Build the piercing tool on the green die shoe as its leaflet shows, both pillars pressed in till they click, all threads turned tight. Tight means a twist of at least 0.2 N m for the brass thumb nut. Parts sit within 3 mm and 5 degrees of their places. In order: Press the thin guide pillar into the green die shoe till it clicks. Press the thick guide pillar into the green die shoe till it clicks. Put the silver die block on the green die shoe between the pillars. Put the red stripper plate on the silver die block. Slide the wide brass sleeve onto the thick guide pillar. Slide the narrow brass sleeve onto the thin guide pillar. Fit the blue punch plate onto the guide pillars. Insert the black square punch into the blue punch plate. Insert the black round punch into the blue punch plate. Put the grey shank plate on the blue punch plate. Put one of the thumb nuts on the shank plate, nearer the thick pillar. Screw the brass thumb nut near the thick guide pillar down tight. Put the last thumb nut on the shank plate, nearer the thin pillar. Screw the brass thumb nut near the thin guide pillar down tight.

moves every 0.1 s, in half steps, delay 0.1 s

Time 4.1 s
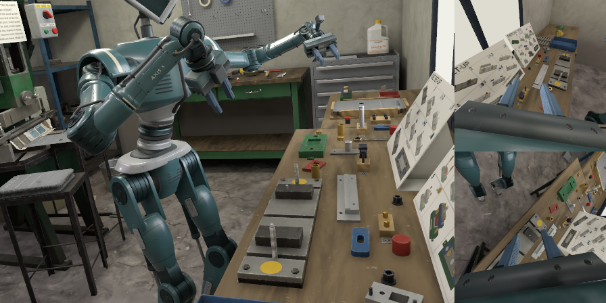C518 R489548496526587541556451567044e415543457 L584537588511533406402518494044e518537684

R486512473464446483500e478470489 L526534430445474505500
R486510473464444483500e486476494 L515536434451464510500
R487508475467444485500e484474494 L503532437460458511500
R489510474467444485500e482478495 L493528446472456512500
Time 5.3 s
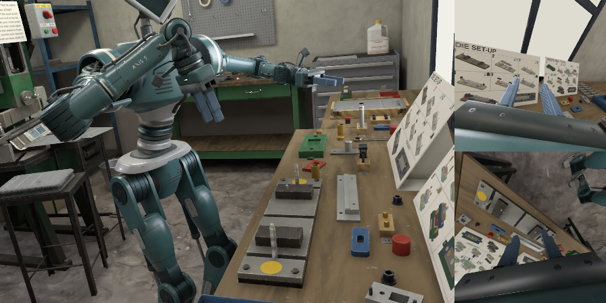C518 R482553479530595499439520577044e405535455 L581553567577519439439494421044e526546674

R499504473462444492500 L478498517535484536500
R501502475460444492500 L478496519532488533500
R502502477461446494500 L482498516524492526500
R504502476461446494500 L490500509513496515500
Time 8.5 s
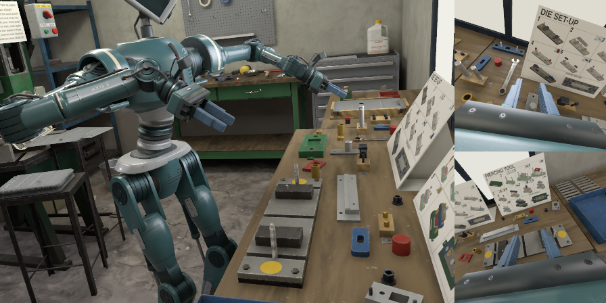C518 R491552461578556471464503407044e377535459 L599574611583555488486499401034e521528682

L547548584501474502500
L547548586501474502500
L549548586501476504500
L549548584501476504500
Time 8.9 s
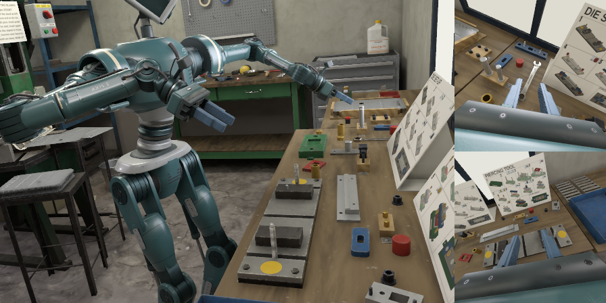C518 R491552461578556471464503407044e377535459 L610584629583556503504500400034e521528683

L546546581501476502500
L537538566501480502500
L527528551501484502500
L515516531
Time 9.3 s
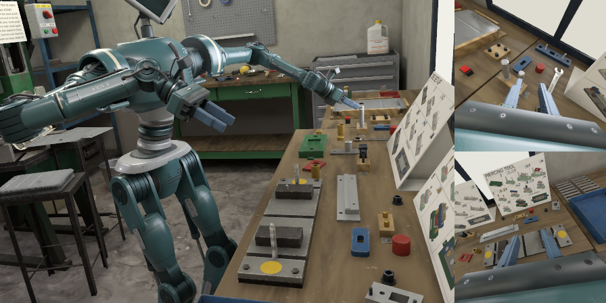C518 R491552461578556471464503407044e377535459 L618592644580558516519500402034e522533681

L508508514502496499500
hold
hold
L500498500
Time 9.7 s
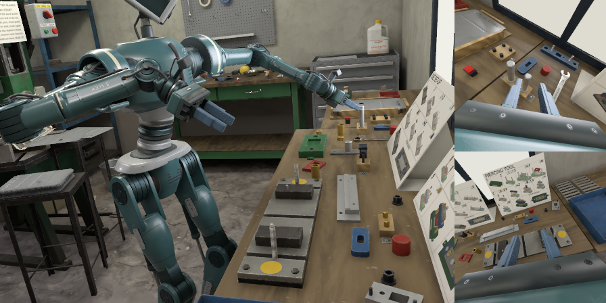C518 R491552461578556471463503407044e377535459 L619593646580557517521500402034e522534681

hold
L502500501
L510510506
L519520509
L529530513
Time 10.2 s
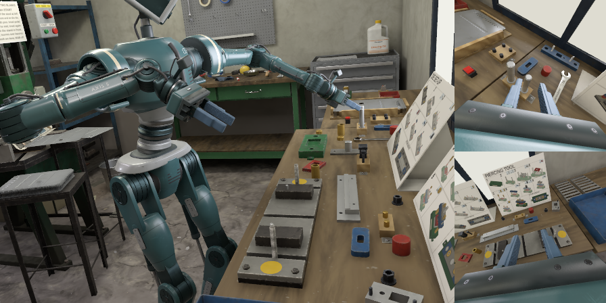C518 R491552461578556471464503407044e377535459 L621595647580557518521501402034e523536680

L534534511
L534536509
L529532506
L516520504
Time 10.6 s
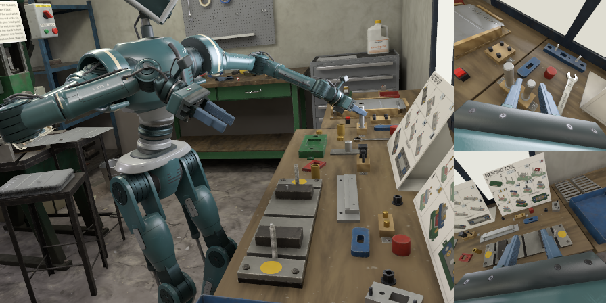C518 R491552461578556471464503407044e377535459 L628602649580558517521500402034e525544676

hold
L500500500
hold
L500500500500500500466
hold
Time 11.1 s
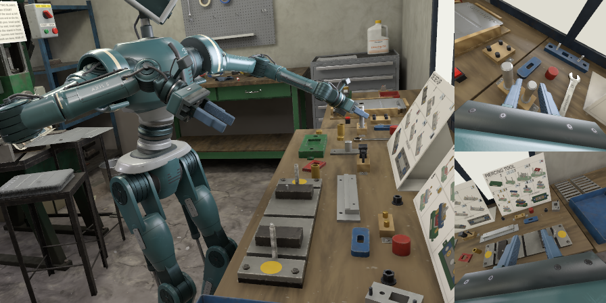C518 R491552461578556471464503407044e377535459 L628603650580557518521500402033e525545676

hold
hold
hold
hold
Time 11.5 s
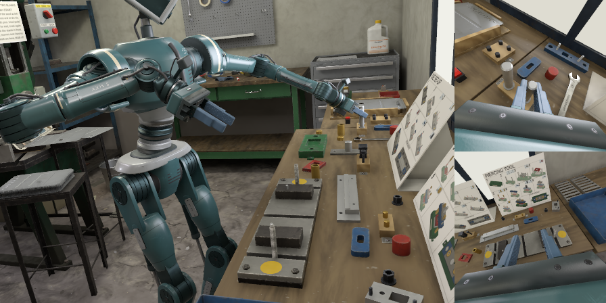C518 R491552461578556471464503407044e377535459 L628603650580557518521500402015e525545676

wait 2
L500486500
L498470499
L485448490
L466440476499504498500
L442454456498508501500
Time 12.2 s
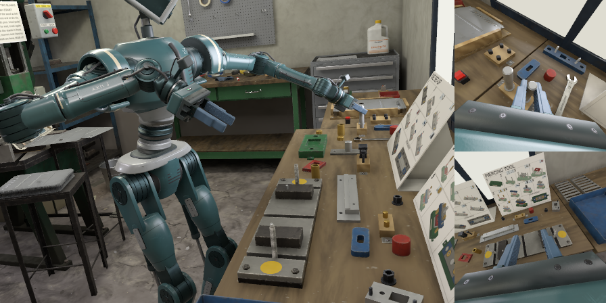C518 R491552461578556471464503407044e377535459 L626596648580557517521500402015e523538679

L421478441498508501500
L411496434500508500500
L411498434500510500500
L411500434500510500500
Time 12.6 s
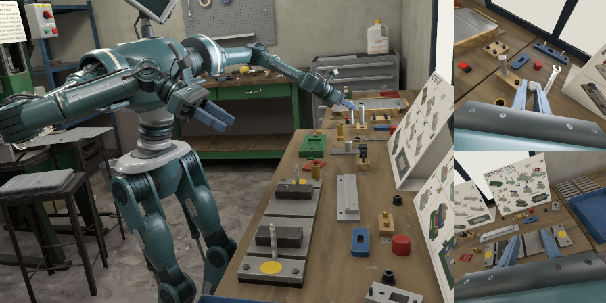C518 R491552461578556471463503407044e377535459 L609592635581557512514500401015e521531682

L412500431500510500500
L412500431500510500500
L412502431500510500500
L412506431500510500500
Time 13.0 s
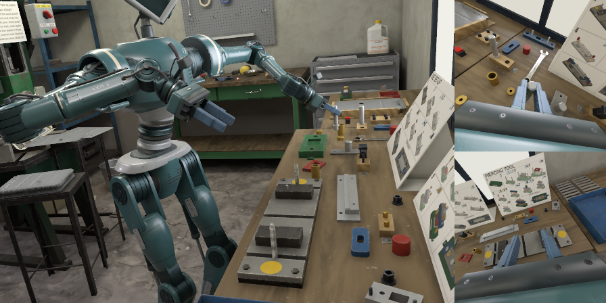C518 R491552461578556471463503407044e377535459 L590592621582557506507500400015e521533682

L410508432500510500500
L410510432498510501500
L415512435498510501500
L428512443500510500500e508562469
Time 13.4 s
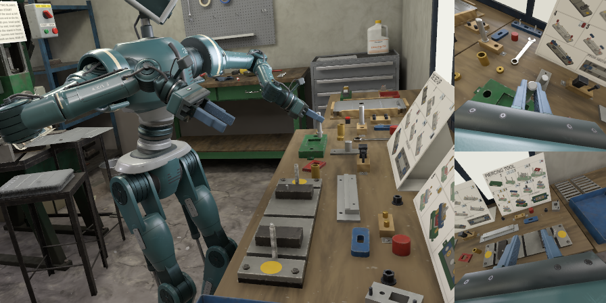C518 R491552461578556471464503407044e377535459 L571594606582557500500500400015e523545678

L446510457
L470504473500504500500
L486502487
hold
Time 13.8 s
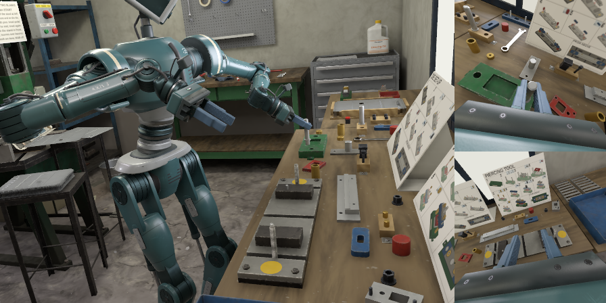C518 R491552461578556471464503407044e377535459 L562596598582558496495500400015e524553673

hold
hold
L513504501501500502500
L523510500501500504500
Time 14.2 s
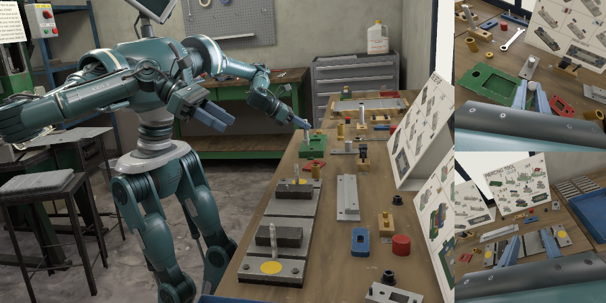C518 R491552461578556471464503407044e377535459 L562596598581558496495500400015e524553673

L521518500
L513522501501500502500
L504520501
L500514500
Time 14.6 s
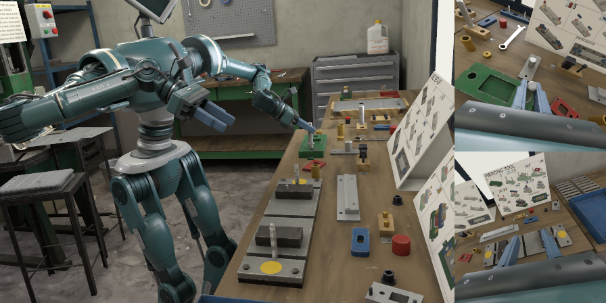C518 R491552461578556471464503407044e377535459 L566600598580559497495501400015e524554673

L498510501
L500504500
hold
hold
L500510500
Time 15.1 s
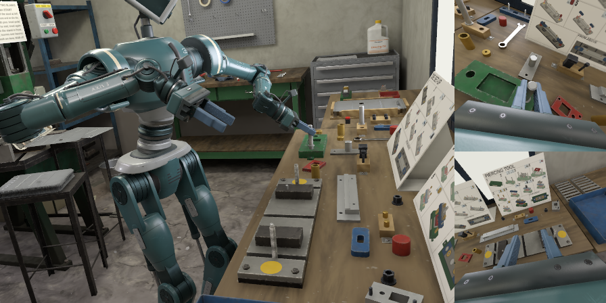C518 R491552461578556471464503407044e377535459 L566602598580560497495501400015e524554673

L500522500
L498528501
L498526501
L498536501
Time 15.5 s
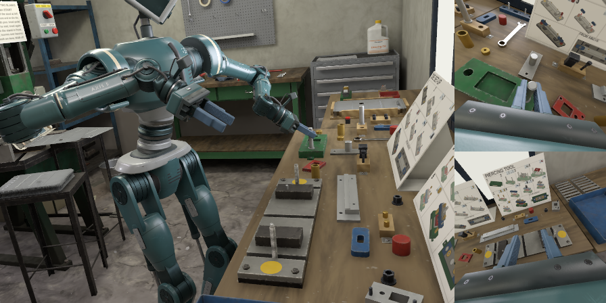C518 R491551461578556471464503407044e377535459 L566604598581558497496501400015e523556672

L498544501
L498544501
hold
hold
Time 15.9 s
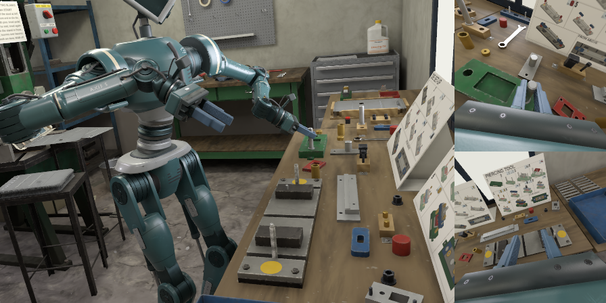C518 R490552461578556471464503407044e377535459 L566605598583556497496501400016e523557672

hold
L498520501
L499504502
L498498501
L498494501
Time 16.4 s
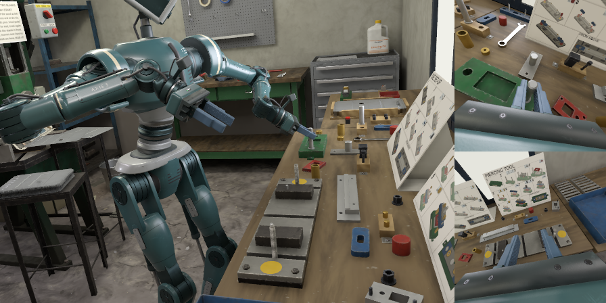C518 R491552461578556471463503407044e377535459 L566605598581558497496501400015e523556672

hold
hold
L501496502
L501500502500500500513
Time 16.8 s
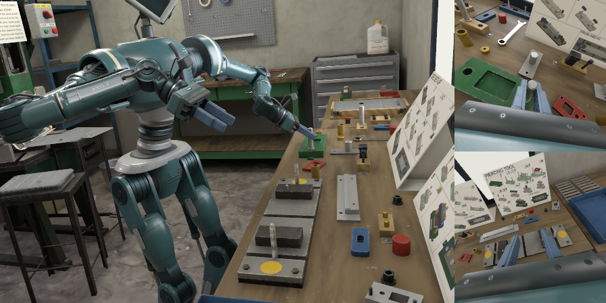C518 R491552461578556471463503407044e377535459 L566605598580559497495501400015e523556672

hold
L498502501
hold
hold
hold
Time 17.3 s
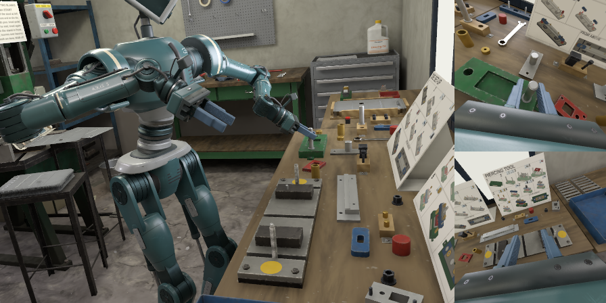C518 R491552461578556471464503407044e377535459 L566605598580559497496501400028e523556672

L498490501
L496472501
L500448506
L507432519500500500510
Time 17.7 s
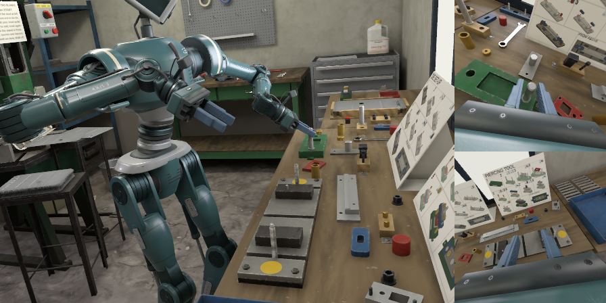C518 R491552461578556471464503407044e377535459 L565599599580559497495501400028e524553674

L532442539499500498500
L555464561
L566484573499500498500
L569494576499500498500
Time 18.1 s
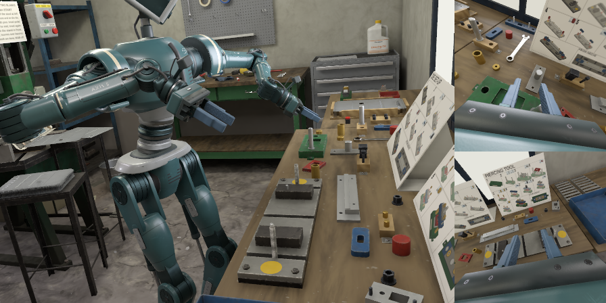C518 R491552461578556471464503407044e377535459 L575590610581558497495501400038e521533682

L572498577499500498500
L572500577499500498500
L569502576499500498500
L571502576
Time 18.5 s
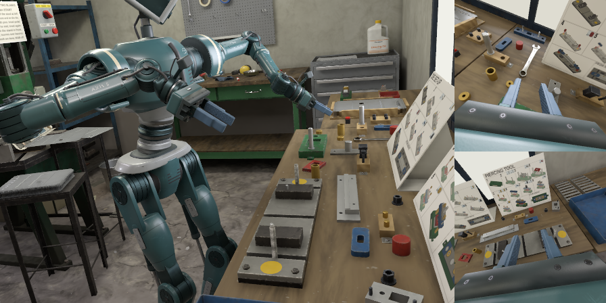C518 R491552461578556471464503407044e377535459 L590589626582557496495500400038e517518685

L569504574501500498500
L569506576
L569508576499500498500
L571510574499500496500
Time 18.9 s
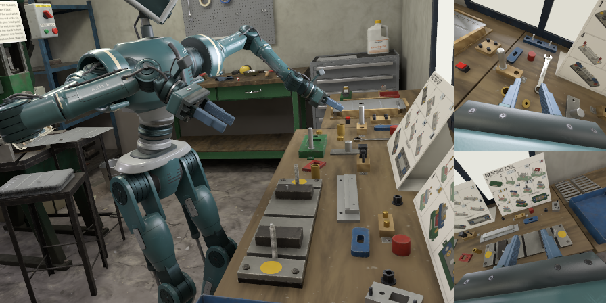C518 R491552461578556471464503407044e377535459 L605590643583555496495500400038e516514685

L570510572
L568512570
L556510559499500498500
L542508544
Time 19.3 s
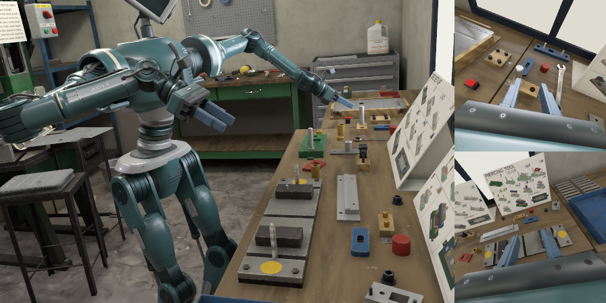C518 R491552461578556471464503407044e377535459 L619592657584554495495500400038e518519684

L524504526501500498500
L512502513
hold
hold
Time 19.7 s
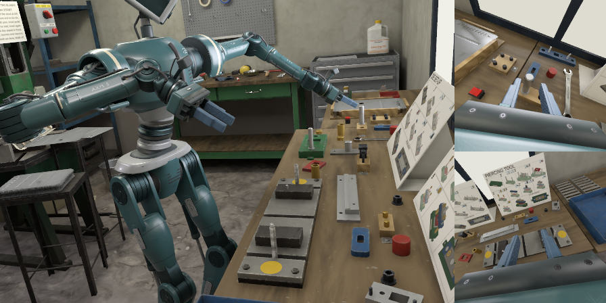C518 R491552461578556471464503407044e377535459 L623593661585553496495500400038e518522684

hold
L510510499500498500500
L523520500499498498500
L533530499
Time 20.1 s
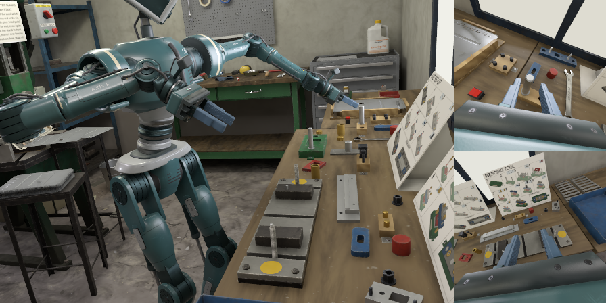C518 R491552461578556471464503407044e377535459 L625595661585553496496500400038e519525684

L539532497
L536534496
L530530496
L518518497501500498500
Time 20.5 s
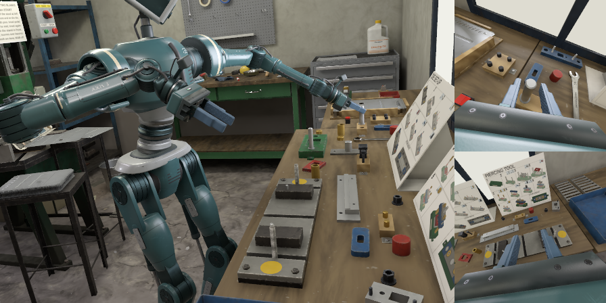C518 R491552461578556471464503407044e377535459 L632602661585553496496500400038e522538680

hold
hold
hold
hold
L500500500500500500462
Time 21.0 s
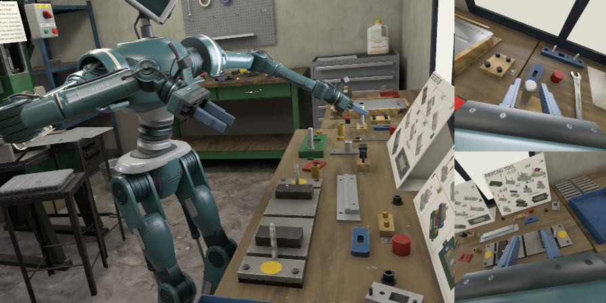C518 R491552461578556471464503407044e377535459 L633603661585552497496500400038e522539680

hold
hold
hold
hold
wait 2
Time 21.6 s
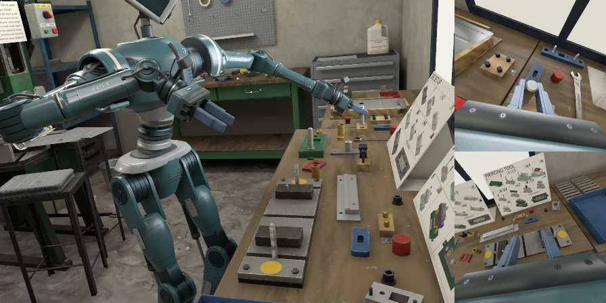C518 R491552461578556471464503407044e377535459 L633603661585552497496501400020e522539680

hold
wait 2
L499488498
L499472498
L493450491
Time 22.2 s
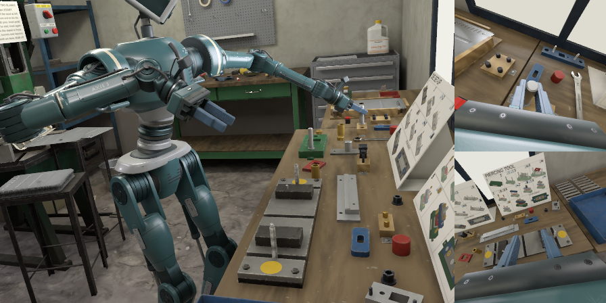C518 R491552461578556471464503407044e377535459 L633601661585552497496501400019e522538680

L484442480
L466450453
L448470434
L438486420
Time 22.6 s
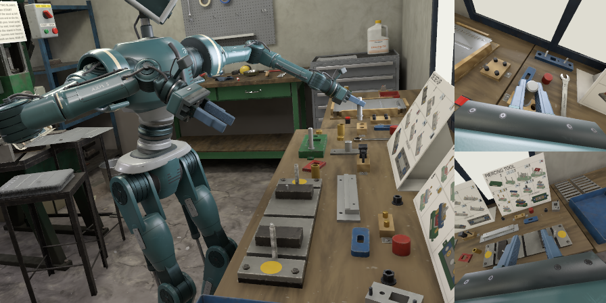C518 R491552461578556471463503407044e377535459 L626591652585552497496501400019e520528683

L435492418
L437494418
L437496416
L439496417
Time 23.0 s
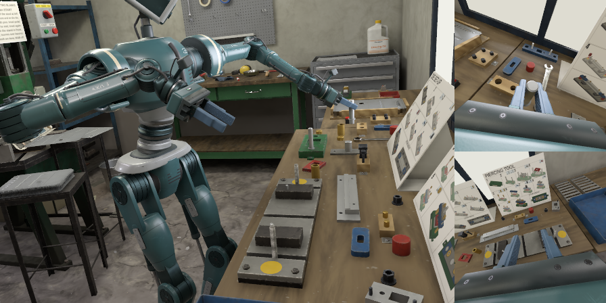C518 R491552461578556471463503407044e377535459 L613590634585552497496501400019e520527683

L439496417
L439494415
L436494414
L437496416e518548476
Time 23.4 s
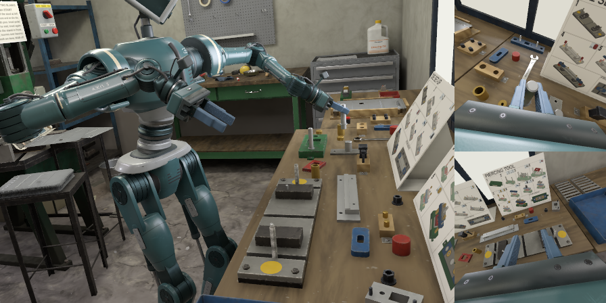C518 R491552461578556471463503407044e377535459 L599590616585552497496501400019e522535681

L439496417e520554469
L439494415498500499500e520566461
L440496419
L449494431
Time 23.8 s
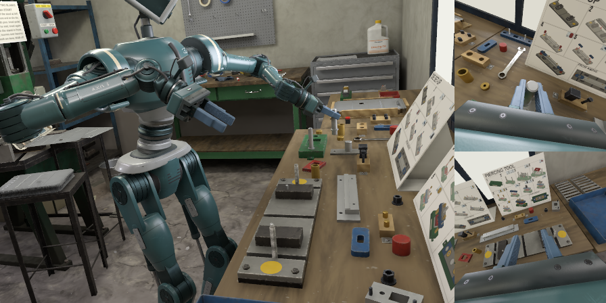C518 R491552461578556471463503407044e377535459 L586590598585552497496500400019e526549672

L463496448
L477498469500502500500
L488500487
hold
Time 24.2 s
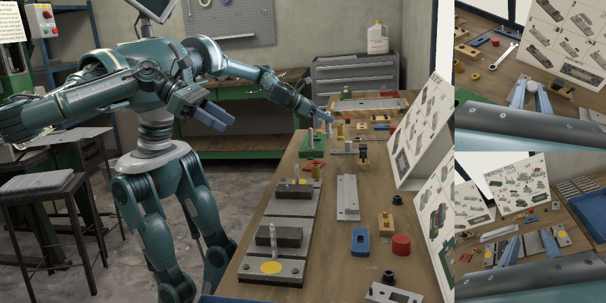C518 R491552461578556471464503407044e377535459 L581589591585552496496500400019e528555667

hold
hold
B500500502
B501498508
B502497516
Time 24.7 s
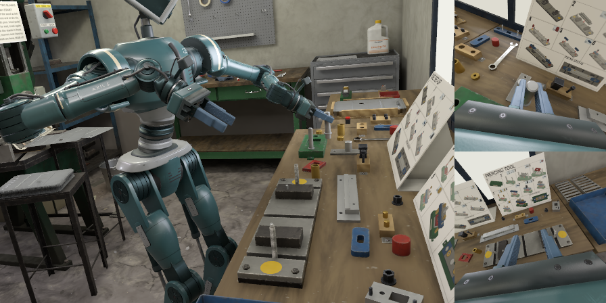C518 R492552462578556472464503407044e378535458 L580590592585552497496500400019e527555668

B502495525
B503493533
B504491541
L499498498 B505490549
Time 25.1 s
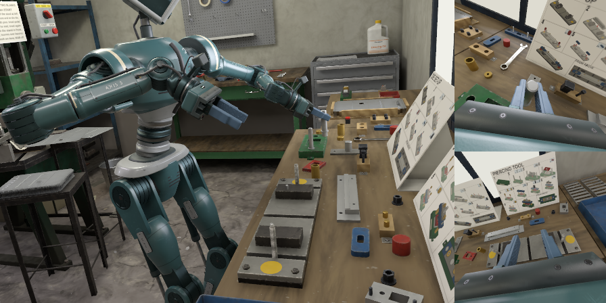C518 R503552465580556479473503404044e389535451 L578589604585552505506500400019e518555674

B505489556
B506488562
B506487567
B507486572
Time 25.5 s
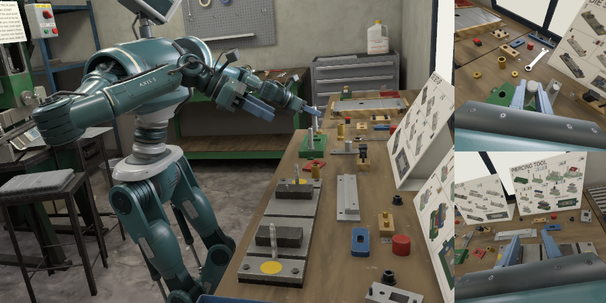C518 R522552476583556494491503400044e413535441 L572589625583552520524500403019e500555683

B508485577
B508484580
B508483582
B508483582
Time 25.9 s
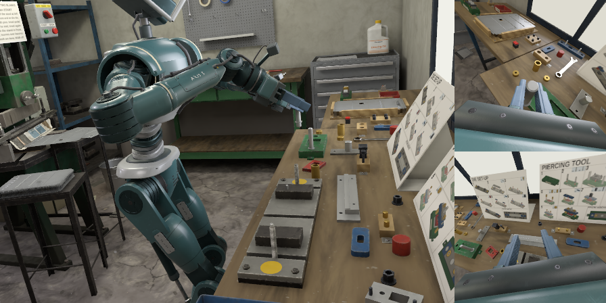C518 R544552494582556514515503401044e446535435 L557590651576552539546500411019e474555691

B509483584
B509484583
B508484581
B508484580
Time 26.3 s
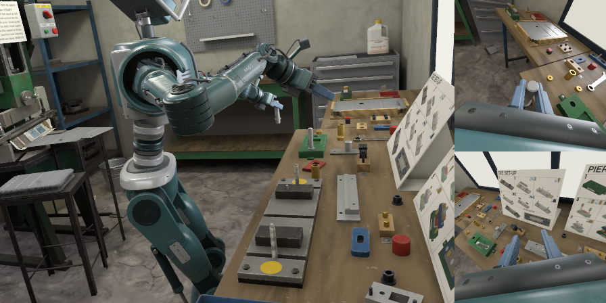C518 R562552518576556533539503408044e482535437 L536590673564552557566500425019e445555691

B508485575
B507486572
B506487567
B506488562
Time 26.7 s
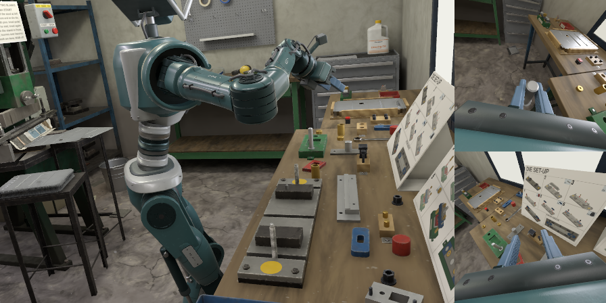C518 R573552542567556549558503418044e512535445 L514590688550552569581500441019e421555686

B506489555
B505490547
B504492540
B503494533
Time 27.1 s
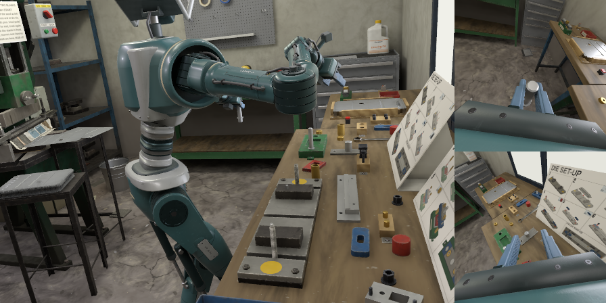C518 R577552560559556558569503428044e531535455 L497589695539552576589500454019e406555680

B502495525
B501497516
B500498507
hold
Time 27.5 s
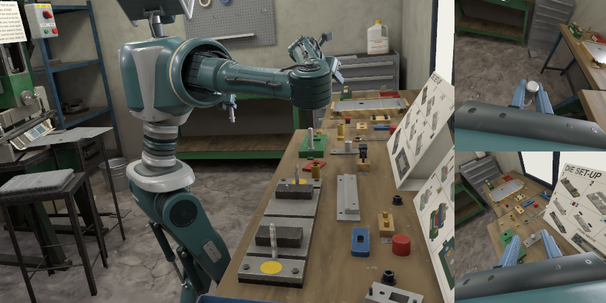C518 R577552566556556561573503431044e537535459 L490589697535552578591500459019e400555677

hold
hold
hold
L520500482500508500500
L544502463500520500500
